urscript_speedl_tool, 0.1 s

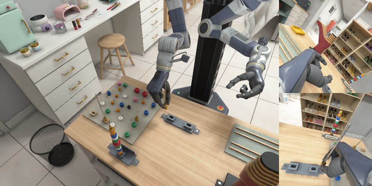R 52 560 480, 24 93 -29, -76 0 -65, 4, tips 15 33 124, 16 58 126, 7 45 63, -10 43 56, -22 42 51. L 302 480 456, -93 18 -32, -32 0 95, 21, tips 15 -21 125, 15 -72 125, 6 -44 74, -10 -40 66, -22 -39 60. Base. Camera 652, -7 71 70, 100 9 0

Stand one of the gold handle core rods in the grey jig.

speedl(in_tool([0.149, -0.087, 0.086, 0.00, 0.00, 0.00]), a=5) # right
rq_move(255) # right
set_thumb([0.000, 0.000, 0.000]) # right
set_index([0.000, 0.000, 0.000]) # right
set_middle([0.000, 0.000, 0.000]) # right
set_ring([0.000, 0.000, 0.000]) # right
set_little([0.000, 0.000, 0.000]) # right
speedl(in_tool([0.000, 0.000, 0.000, 0.00, 0.00, 0.00]), a=5) # left
rq_move(198) # left
set_thumb([0.000, 0.000, 0.000]) # left
set_index([0.000, 0.000, 0.000]) # left
set_middle([0.000, 0.000, 0.000]) # left
set_ring([0.000, 0.000, 0.000]) # left
set_little([0.000, 0.000, 0.000]) # left
set_base([0.000, 0.000, 0.00])
